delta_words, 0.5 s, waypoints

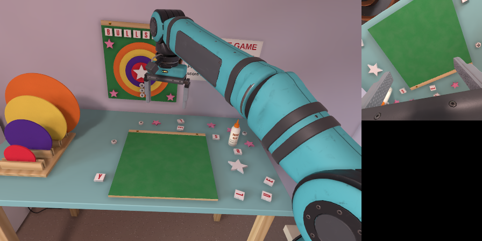R -22 316 636, 2 100 0, -97 2 23, 110. Camera 600, 4 52 86, 100 -8 0

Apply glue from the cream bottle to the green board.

R right 67 down 43 away 38 tipaway 2 ccw 27 tipright 17 close 42
